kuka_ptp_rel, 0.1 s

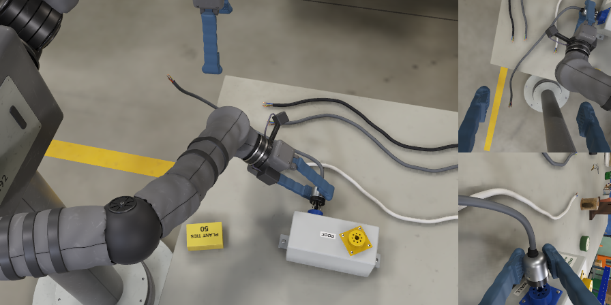R joints 91 -19 -122 69 -159 85 -6, 637 182 52, 81 -5 -59, 59 4 81, 24. L joints 130 59 -97 114 -110 135 -164, 399 287 361, 0 0 -100, 16 -99 0, 124. Camera 638 -318 1110, -18 45 -87, 96 28 -5

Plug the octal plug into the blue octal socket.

R: PTP_REL {A1 0.07, A2 0.23, A3 -0.06, A4 0.34, A5 -0.09, A6 0.01, A7 0.15}
R: GRIP(0.1)
